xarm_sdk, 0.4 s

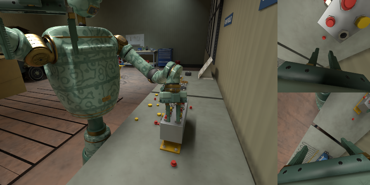R 382 -333 1383, 0 0 -100, 42 91 0, 110. L 513 59 1065, 19 -27 -95, 73 68 -5, 32. Base. Camera 732 -460 1395, -58 74 -34, 80 60 -4
right.set_servo_cartesian([382.5, -332.6, 1382.7, 180.0, 0.1, 155.0])
right.set_gripper_position(850)
left.set_servo_cartesian([513.5, 58.8, 1064.9, -177.0, 18.7, 133.9])
left.set_gripper_position(246)
base.move(0.0, 0.0, 0.0)

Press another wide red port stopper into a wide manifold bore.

right.set_servo_cartesian([382.1, -332.4, 1382.7, 179.9, 0.1, 155.0])
left.set_servo_cartesian([539.2, 20.5, 998.0, -177.5, 15.3, 150.3])
